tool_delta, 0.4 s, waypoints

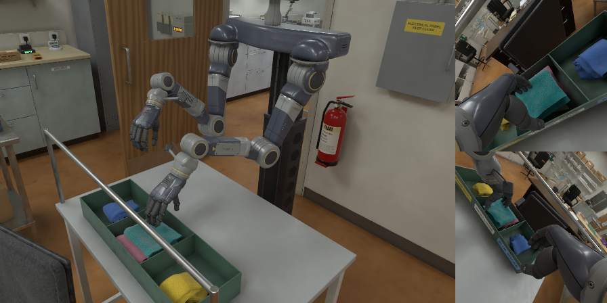R -262 551 1083, -4 100 -8, -37 -9 -92, 43, tips 15 18 124, 21 76 125, 4 76 125, -12 76 121, -27 78 109. L -175 668 846, 1 100 1, 73 -1 68, 79, tips 15 0 124, 21 -94 125, 4 -94 125, -13 -94 121, -28 -95 107. Base. Camera 794, 2 46 89, 100 -4 0

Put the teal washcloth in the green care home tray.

R500500500499501500501t500500500i500500500m500500500r500500500l500500500 L487529450498500500501t500501500i500499500m500499500r500499500l500499500 B500500500
